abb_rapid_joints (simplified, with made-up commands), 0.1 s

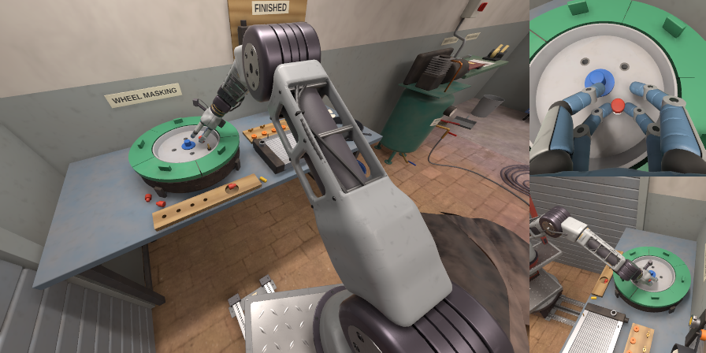R joints -18 55 66 52 48 -2, 1003 392 119, 13 66 -74, 98 -20 0, 34, tips 18 -25 147, 18 25 147, -18 16 150, -18 -16 150. Torso joints 379. Base. Camera 303 181 551, 69 -8 -72, -11 -99 0
MoveAbsJ [-18.5,55.4,66.0,51.9,47.9,-2.4], v10, fine, tool0;
g_MoveTo 34.0;
Set_thumb [18.4,-25.0,146.9];
Set_index [18.4,25.0,146.7];
Set_middle [-18.4,15.9,150.2];
Set_ring [-18.4,-15.9,150.4];
Set_torso [379.1];
Set_base [0.0,0.0,0.0];

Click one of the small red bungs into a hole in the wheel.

MoveAbsJ [-18.3,55.6,66.4,52.2,47.7,-3.0], v40, fine, tool0;
g_MoveTo 33.8;
Set_thumb [18.4,-25.5,147.0];
Set_index [18.4,24.9,146.8];
Set_middle [-18.4,-2.2,143.9];
Set_ring [-18.4,2.2,144.0];
Set_base [0.1,0.0,0.0];
